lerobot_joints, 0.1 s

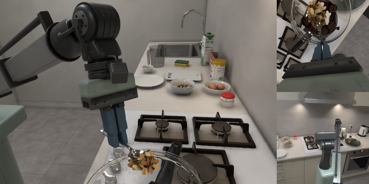R joints 24 113 204 215 -9 -100 -160, 851 -401 246, 15 -23 -96, -74 -67 5, 8. Camera 951 -730 502, -15 90 -42, 99 14 -4
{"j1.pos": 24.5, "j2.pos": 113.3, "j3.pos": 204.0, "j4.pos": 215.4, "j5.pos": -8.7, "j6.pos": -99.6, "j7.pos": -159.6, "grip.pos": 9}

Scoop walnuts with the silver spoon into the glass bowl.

{"j1.pos": 25.2, "j2.pos": 113.2, "j3.pos": 205.4, "j4.pos": 216.7, "j5.pos": -8.4, "j6.pos": -99.3, "j7.pos": -160.8, "grip.pos": 0}
